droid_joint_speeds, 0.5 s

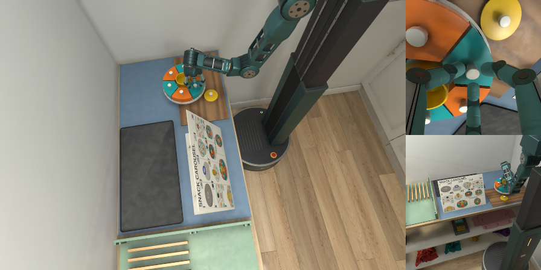R joints 7 13 101 -33 -106 -108, 440 -83 111, 0 15 -99, 1 99 15, 25, tips 0 -22 152, 17 10 152, -18 11 152. Torso joints 829. Base. Camera 440 620 1117, 0 -37 -93, -99 15 -6

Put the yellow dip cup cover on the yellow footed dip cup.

[-0.37, -0.63, 0.53, -0.32, 0.01, 0.73, 0.79, 0.000, -0.005, 0.000, 0.005, 0.002, 0.000, -0.004, 0.001, 0.000, 0.000, 0.000, 0.000, 0.000]
